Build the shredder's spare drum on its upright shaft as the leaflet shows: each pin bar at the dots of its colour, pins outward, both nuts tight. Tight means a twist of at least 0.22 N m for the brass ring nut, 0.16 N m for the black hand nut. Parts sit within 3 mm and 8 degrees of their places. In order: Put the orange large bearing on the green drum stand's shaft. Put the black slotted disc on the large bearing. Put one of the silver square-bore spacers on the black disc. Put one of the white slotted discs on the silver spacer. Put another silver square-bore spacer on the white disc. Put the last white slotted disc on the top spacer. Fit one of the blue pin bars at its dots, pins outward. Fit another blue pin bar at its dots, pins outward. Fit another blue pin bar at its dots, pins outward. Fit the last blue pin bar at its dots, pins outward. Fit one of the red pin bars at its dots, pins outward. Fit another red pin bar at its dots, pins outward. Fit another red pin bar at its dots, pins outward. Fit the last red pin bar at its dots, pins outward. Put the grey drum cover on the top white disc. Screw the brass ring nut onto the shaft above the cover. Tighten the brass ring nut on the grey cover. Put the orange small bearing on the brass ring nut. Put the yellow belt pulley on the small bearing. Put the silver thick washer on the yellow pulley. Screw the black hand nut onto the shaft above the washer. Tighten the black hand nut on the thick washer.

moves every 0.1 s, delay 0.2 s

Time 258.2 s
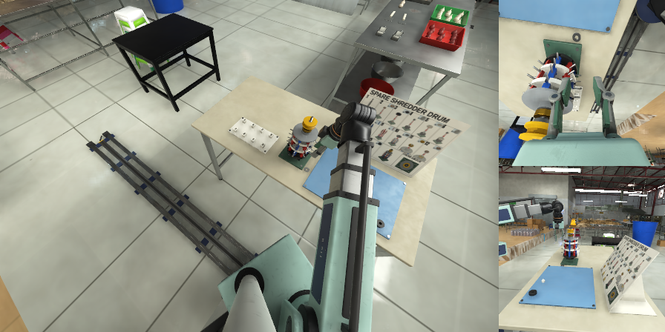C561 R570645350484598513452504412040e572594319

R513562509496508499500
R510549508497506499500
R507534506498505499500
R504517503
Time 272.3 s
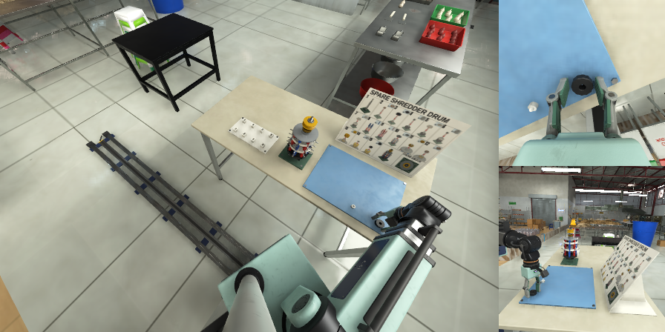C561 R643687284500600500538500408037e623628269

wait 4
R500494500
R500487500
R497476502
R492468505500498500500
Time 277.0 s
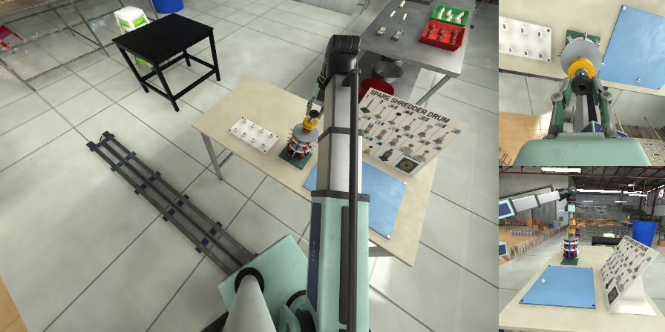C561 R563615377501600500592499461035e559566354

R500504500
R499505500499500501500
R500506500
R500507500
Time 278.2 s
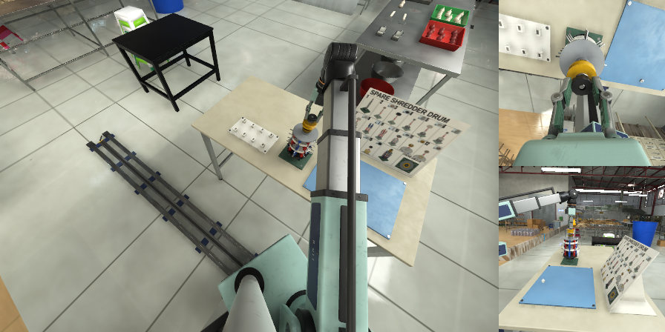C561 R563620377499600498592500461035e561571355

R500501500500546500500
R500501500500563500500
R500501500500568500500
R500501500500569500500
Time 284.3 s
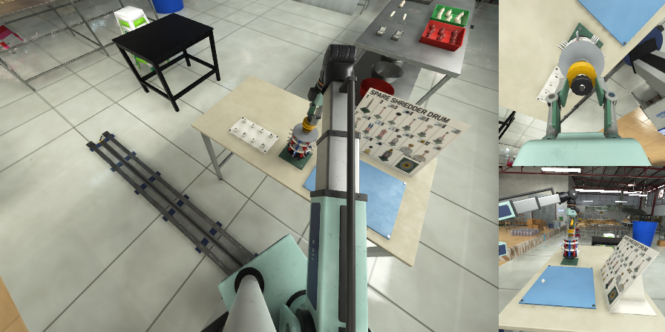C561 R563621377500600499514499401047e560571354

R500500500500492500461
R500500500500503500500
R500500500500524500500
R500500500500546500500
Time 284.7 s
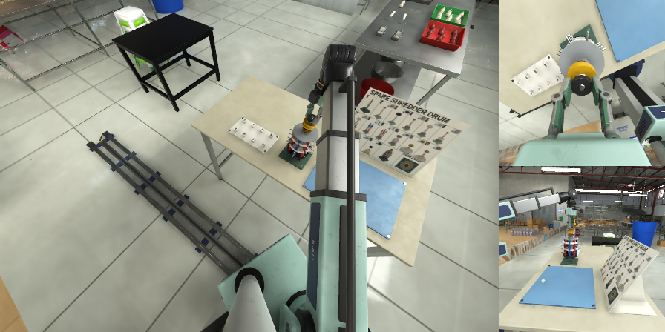C561 R563621377500600499544499410034e560571354

R500500500500562500500
R500500500500569500500
R500500500500571500500
R500500500500571500500
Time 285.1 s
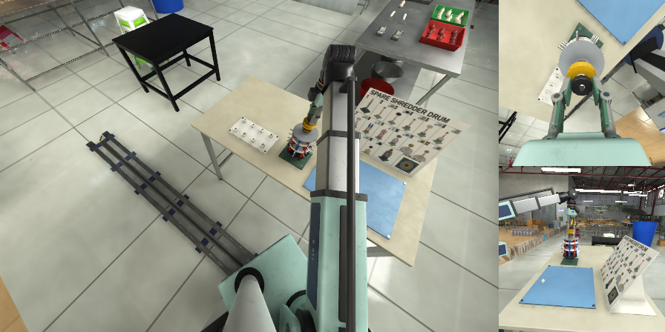C561 R563621377500600500492499400034e560571354

R500500500500571500500
R500500500500572500500
R500500500500572500500
R500500500500572500500
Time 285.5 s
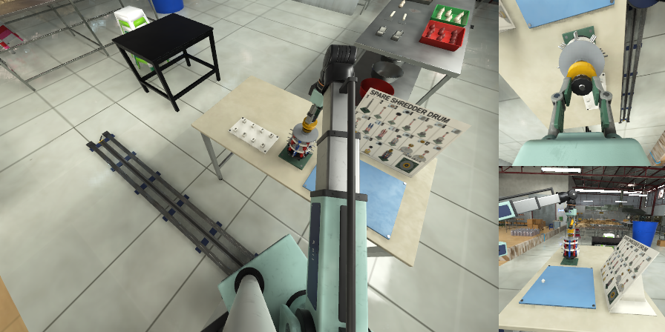C561 R563621377499600500420499440034e560571354

R500500500500571500500
R500500500500571500500
R500500500500571500500
R500500500500571500500
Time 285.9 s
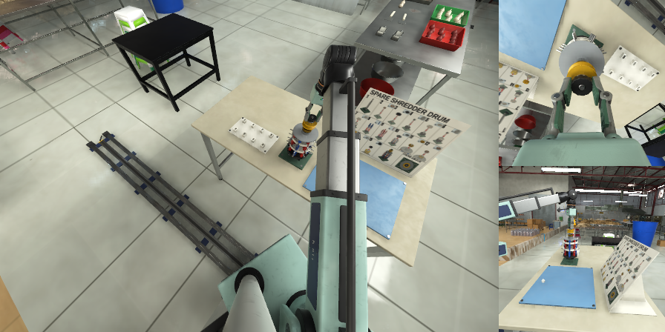C561 R563621377500600501402500521034e560571353

R500500500500571500500
R500500500500572500500
R500500500500572500500
R500500500500572500500
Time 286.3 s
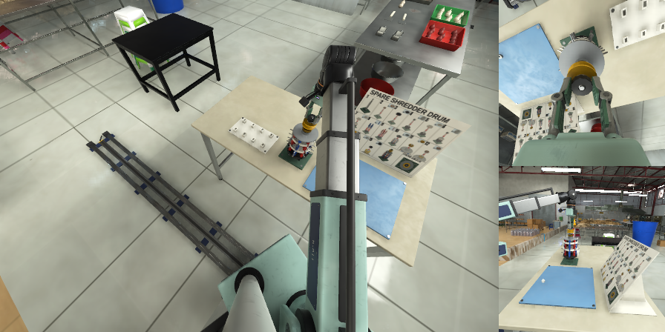C561 R563621377500600501451500587034e560571353

R500500500500571500500
R500500500500571500500
R500500500500571500500
R500500500500572500500
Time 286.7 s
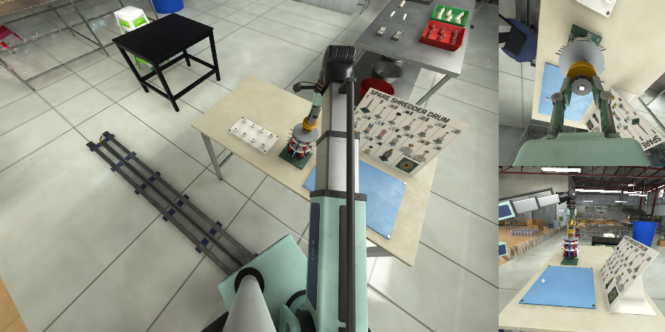C561 R563621377501600500534500594034e560571353

R500500500500572500500
R500500500500568500500
R500500500500548500500
hold
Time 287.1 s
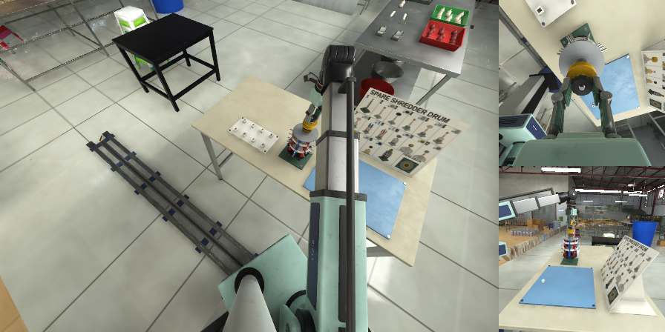C561 R563621377501600500593500537034e560571354

hold
hold
hold
R500500500500500500512
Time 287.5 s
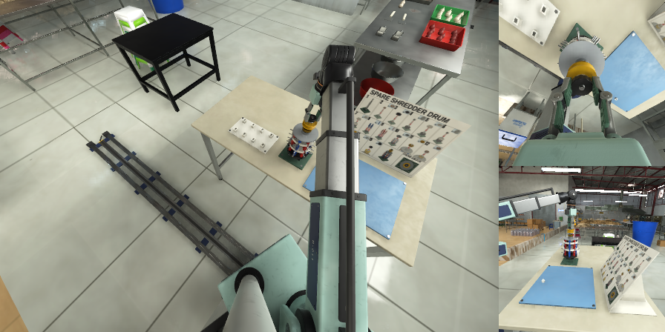C561 R563621377501600500600499506034e560571354

R500500500500496500500
R500500500500476500500
R500500500500453500500
R500500500501437500500
R500500500501431501500
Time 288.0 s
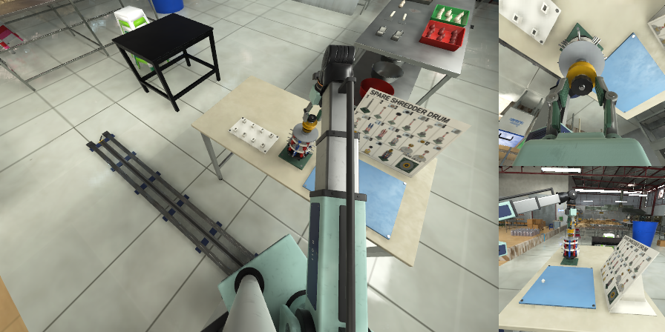C561 R563621377501600500599500514046e560571354

R500500499500429501500
R500500500500429501500
R500500500500429500500
R500500500500429500500
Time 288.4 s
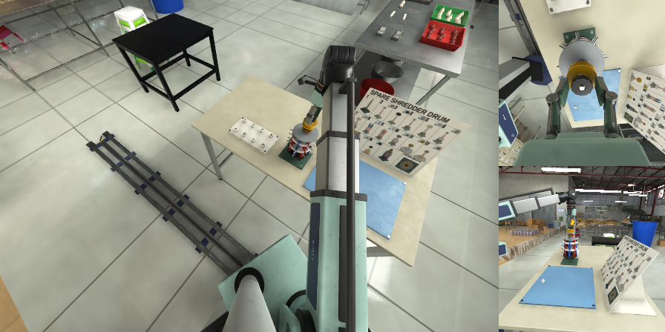C561 R563621377500600501561500580046e560571353

R500500500500429500500
R500500500500429500500
R500500500500429500500
R500500500500429500500
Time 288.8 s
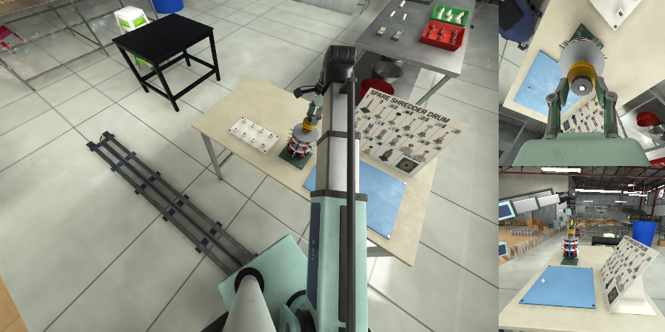C561 R563621377499600500480500598046e560571353

R500500500500428500500
R500500500500428500500
R500500500500429500500
R500500500500429500500
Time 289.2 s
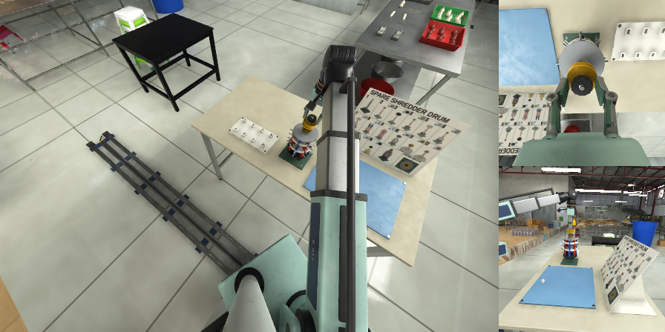C561 R563621377499600500413500550046e560571354

R500500500500429500500
R500500500500429499500
R500500500500429499500
R500500500500429500500
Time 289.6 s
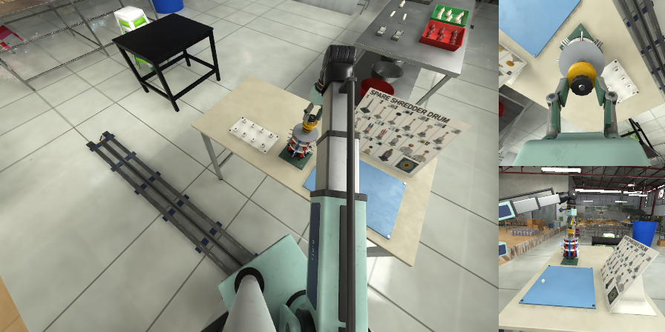C561 R563621377500600499405499468046e560571354

R500500500500428500500
R500500500500428500500
R500500500500429500500
R500500500500433500460
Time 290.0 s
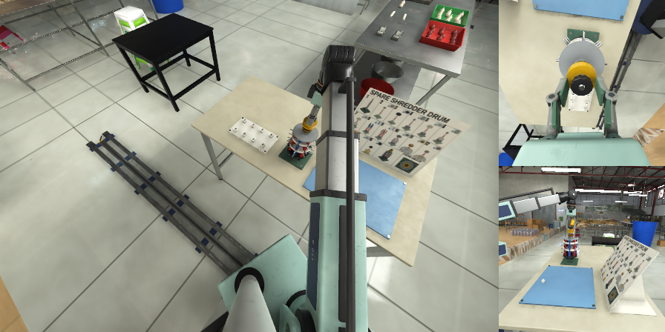C561 R563621377501600500462500408046e560571354

R500500500500453500460
R500500500500475500460
R500500500500492500461
R500500500500502500500
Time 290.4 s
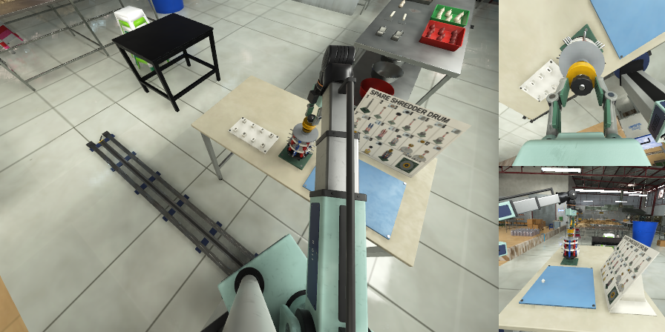C561 R563621377501600500537500407039e560571353

R500500500500524500500
R500500500500547500500
R500500500500563500500
R500500500500569500500
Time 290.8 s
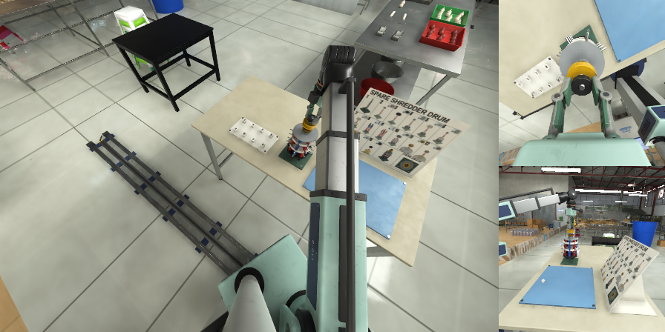C561 R563621377501600500537500407034e560571353

R500500500500570500500
R500500500500571500500
R500500500500571500500
R500500500500572500500
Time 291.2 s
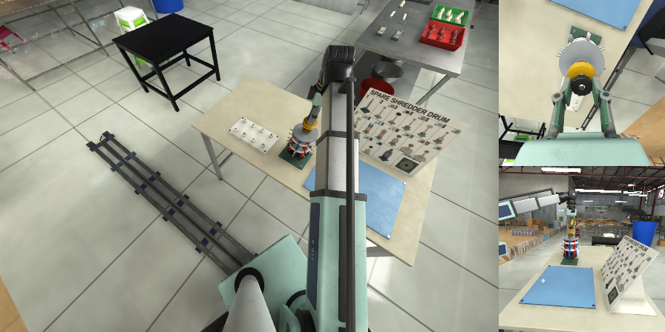C561 R563621377501600500461500408034e560571354

R500500500500572500500
R500500500500571500500
R500500500500571500500
R500500500500571500500
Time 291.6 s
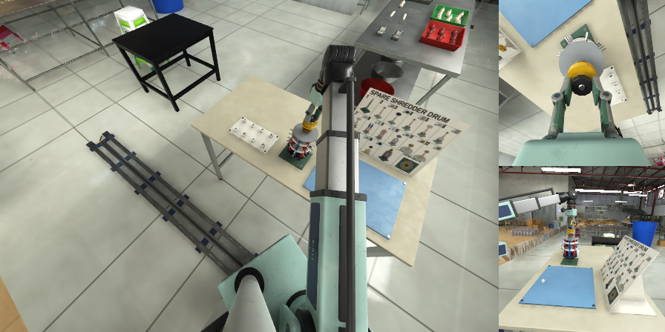C561 R563621377500600499405500469034e560571354

R500500500500572500500
R500500500500572500500
R500500500500571500500
R500500500500571500500
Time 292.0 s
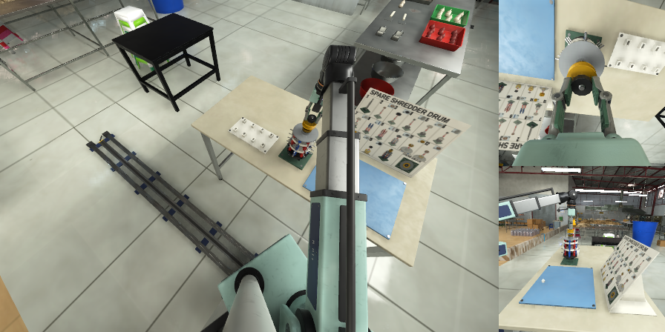C561 R563621377499600500414500551034e560571354

R500500500500571500500
R500500500500572500500
R500500500500572500500
R500500500500571500500
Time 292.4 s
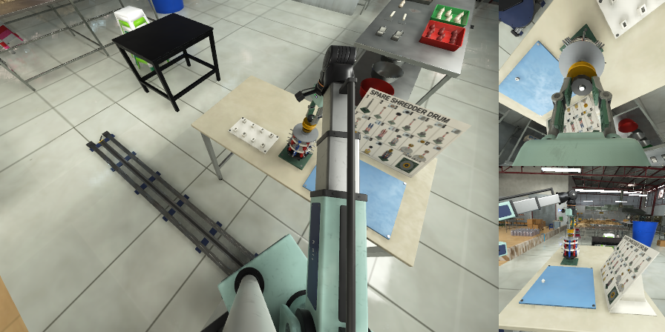C561 R563621377499600500481500598034e560571353

R500500500500571500500
R500500500500571500500
R500500500500572500500
R500500500500568500500
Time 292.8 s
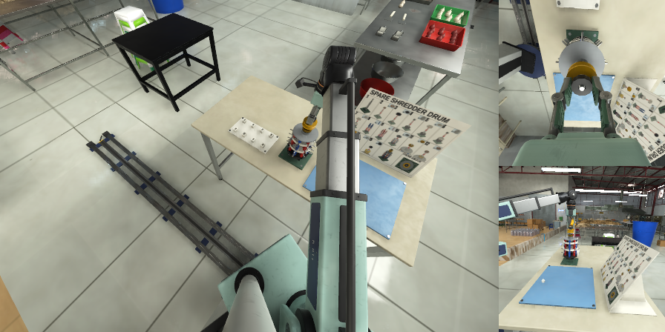C561 R563621377500600501561500579034e560572353

R500500500500548500500
R500500500500525500500
hold
hold
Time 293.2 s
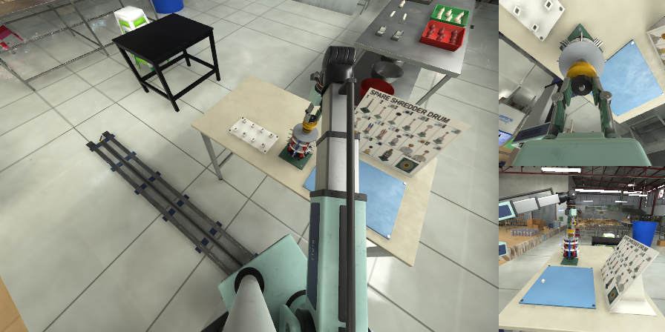C561 R563621377500600501599500513034e560572353

hold
hold
R500500500500500500513
R500500500500495500500
R500500500500475500500
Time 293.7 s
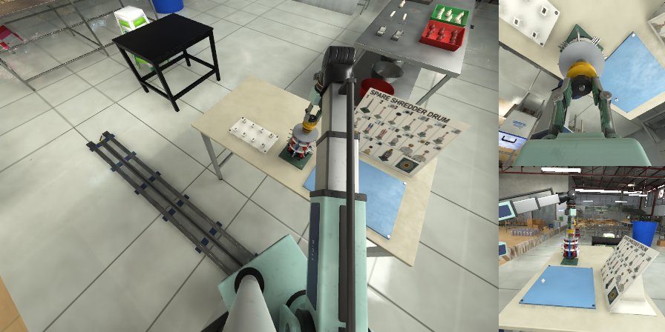C561 R563621377500600501600500506034e560572353

R500500500500452500500
R500500500499436501500
R500500500499430501500
R500500500499428501500
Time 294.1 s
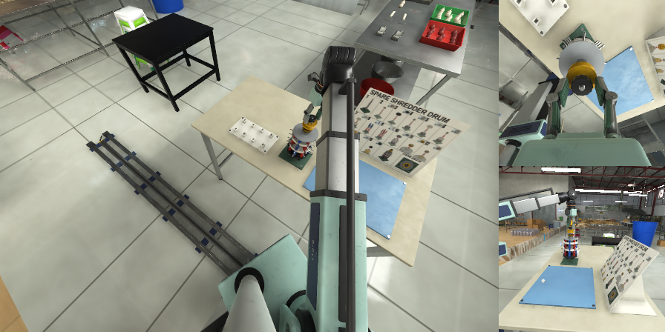C561 R563621377500600501592500540047e560572353

R500500500500427500500
R500500500500427500500
R500500500500427500500
R500500500500427500500
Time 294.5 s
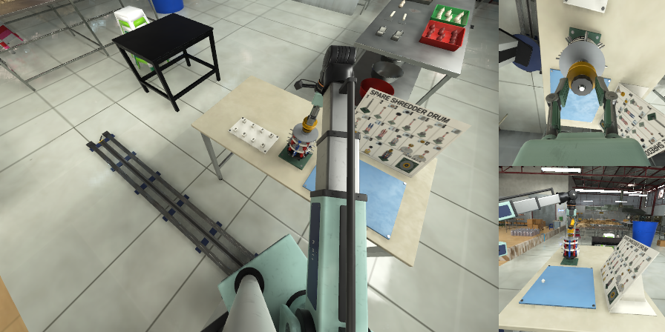C561 R563621377499600500530501595047e560572354

R500500500500426500500
R500500500500426500500
R500500500500427500500
R500500500500427500500
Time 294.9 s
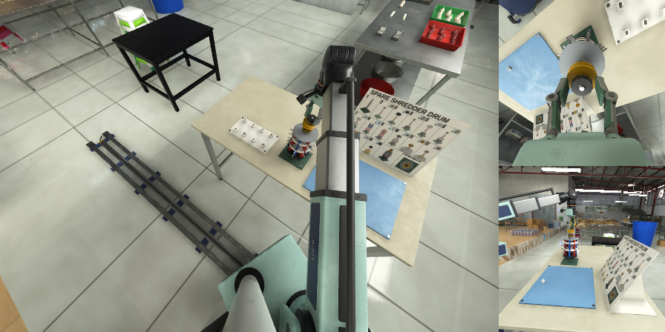C561 R563621377500600499446500584047e560572354

R500500500500427500500
R500500500500427500500
R500500500500427499500
R500500500500427499500
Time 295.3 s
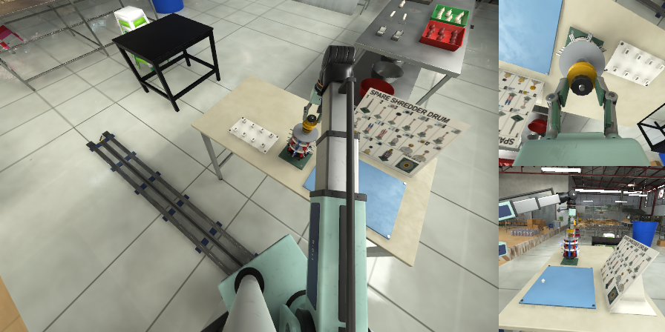C561 R563621377500600499401500513047e560572354

R500500500500431500460
R500500500500451500460
R500500500500475500460
hold
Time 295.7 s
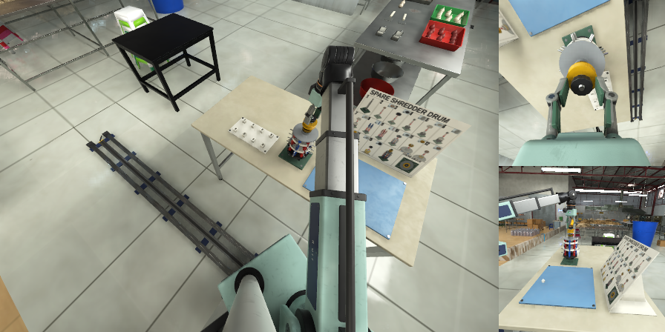C561 R563621377501600500424501435047e559572354

R500500500500499500465
hold
hold
R500500500500522500500
R500500500500544500500
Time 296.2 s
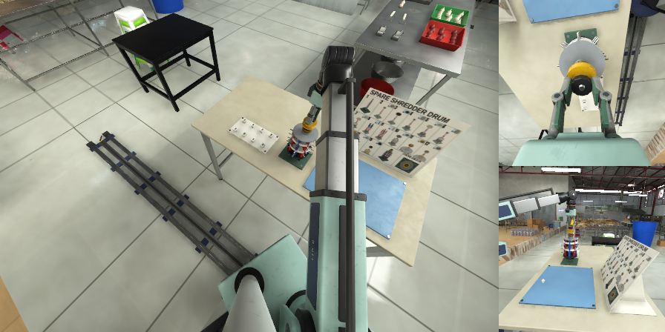C561 R563621377501600500434501425033e559572353

R500500500500560500500
R500500500500565500500
R500500500500566500500
R500500500500566500500
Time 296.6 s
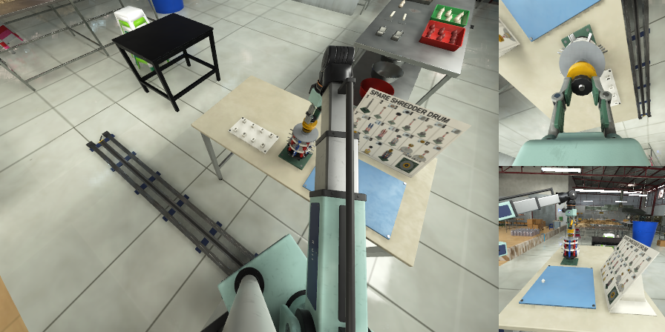C561 R563621377501600500410501457033e559572354

R500500500500566500500
R500500500500566500500
R500500500500567500500
R500500500500567500500
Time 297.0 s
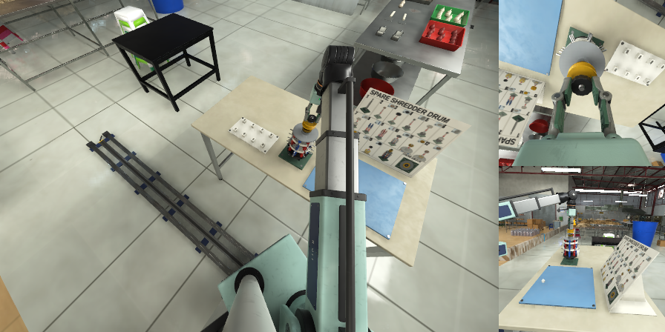C561 R563621377501600499406501534033e560572354

R500500500500567500500
R500500500500565500500
R500500500500556500500
R500500500500547500500
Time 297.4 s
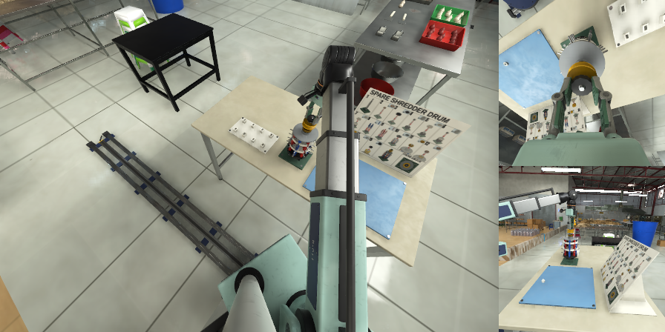C561 R563621377500600499458501591033e560572354

R500500500500541500500
R500500500500538500500
R500500500500537500500
R500500500500537500500
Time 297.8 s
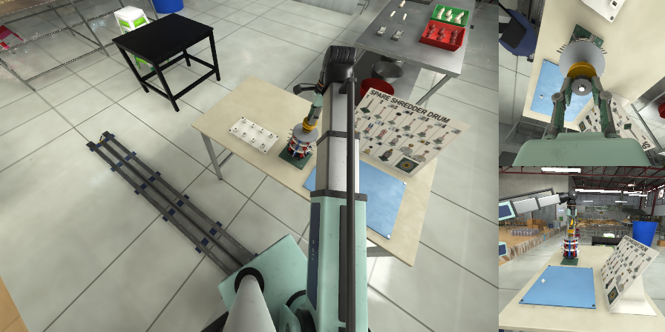C561 R563621377499600500518501598033e560572354

R500500500500538500500
R500500500500537500500
R500500500500530500500
R500500500500492500500
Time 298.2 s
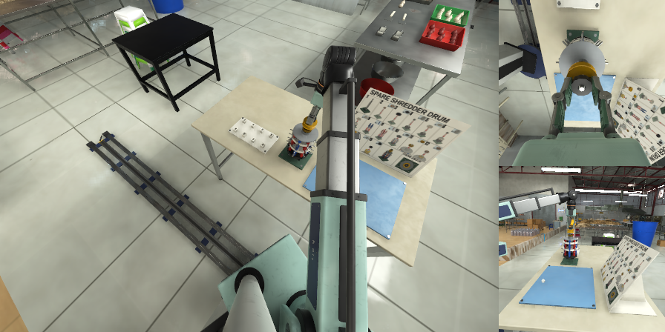C561 R563621377499600500558501581033e560572354

hold
hold
hold
hold
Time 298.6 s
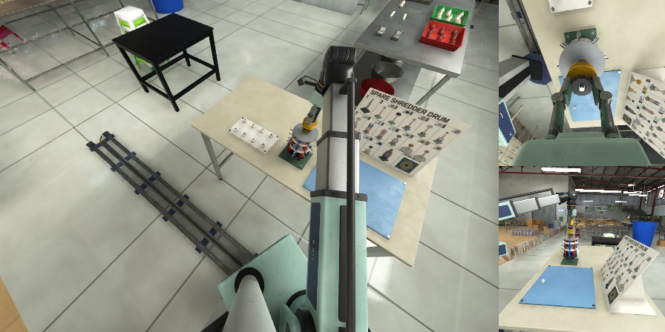C561 R563621377499600500564500577034e560572353

R500500500500500500515
hold
hold
hold
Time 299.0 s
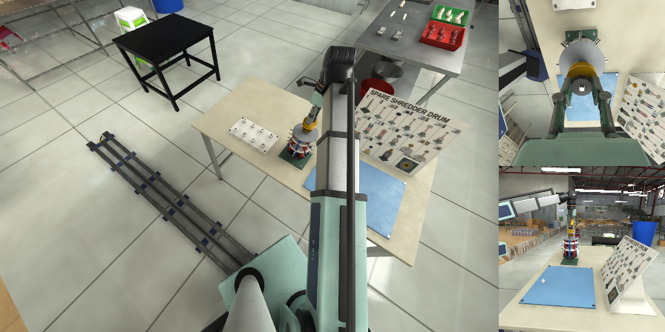C561 R563621377499600500561500579034e560572354

hold
hold
R500490500
R500478500500500500532
R500463500
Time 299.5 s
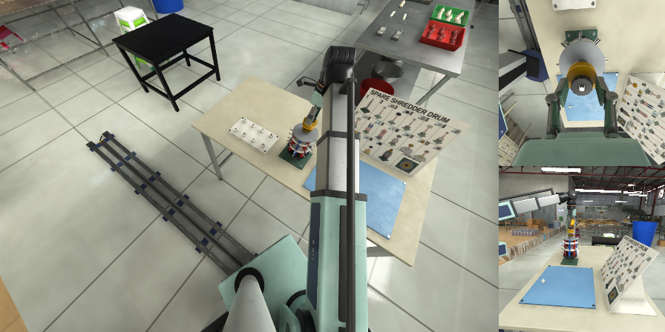C561 R563621377499600500561500579048e560572354

R500456500
R500466501
R500482500
hold
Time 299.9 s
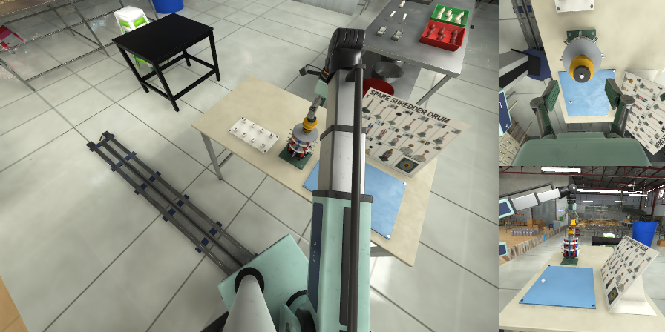C561 R563609377499600500561500579080e560563354

hold
R500500500
hold
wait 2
R500496495503499500500
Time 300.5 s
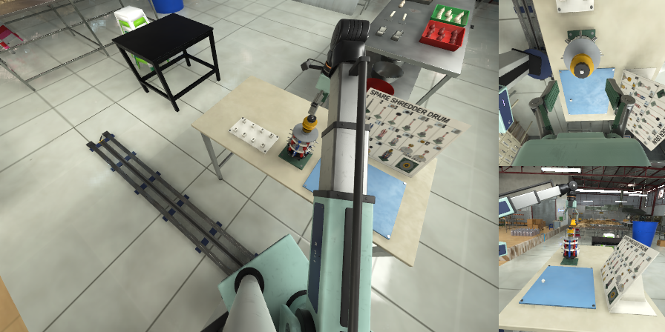C561 R563606377499600500561500579080e560559354

R499491488506499499500
R497483475512499498500
R495475464518499498500
R494470457522500497500
R494469456523500497500
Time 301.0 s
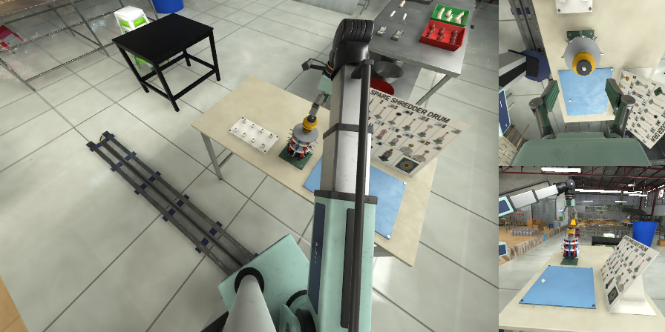C561 R563604374500600506560495580080e560557347

R495475464519501498500
R496483475513501499500
R498491487
R500496495503500499500
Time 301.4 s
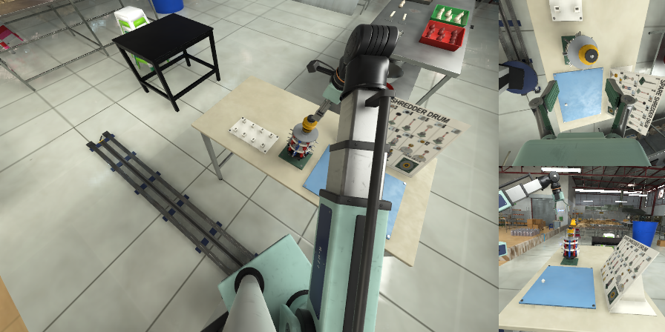C561 R561594359503595531560473576080e556552320

hold
hold
hold
hold
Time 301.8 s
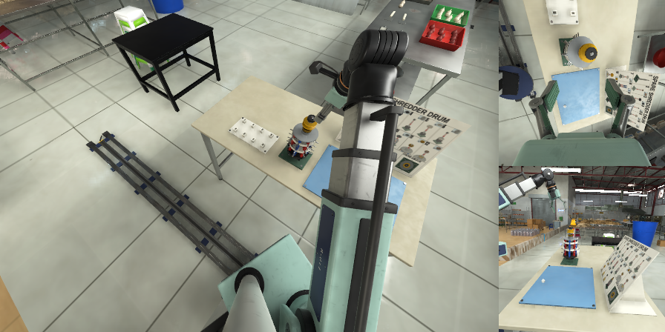C561 R560591356504593537560468573080e555551314

hold
hold
hold
hold
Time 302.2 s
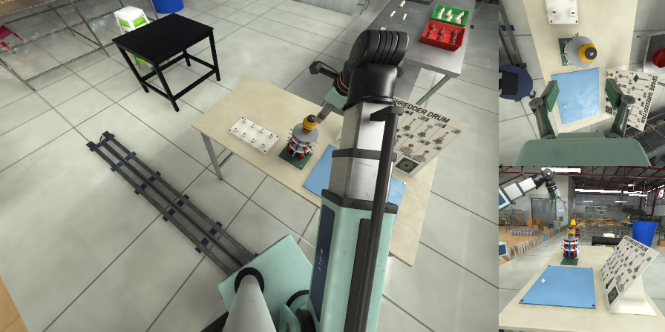C561 R561591356504593537560467573080e555551314

hold
hold
hold
